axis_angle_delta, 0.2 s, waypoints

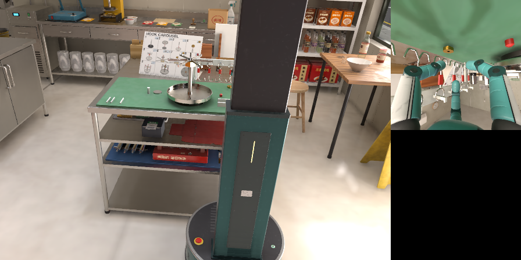R 629 29 893, 45 64 -62, -53 75 39, 48, tips 0 -33 152, 28 16 152, -28 16 152. Base. Camera -1226 191 1558, 87 3 -49, 6 -100 4

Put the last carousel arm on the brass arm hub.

position: 0.0 0.0 -2.0; rotation: -0.68 -0.35 -0.65 0.1; thumb: 0.0 0.1 0.0; index: 0.0 0.0 0.0; middle: 0.0 0.0 0.0
base: 0.0 0.0 0.0
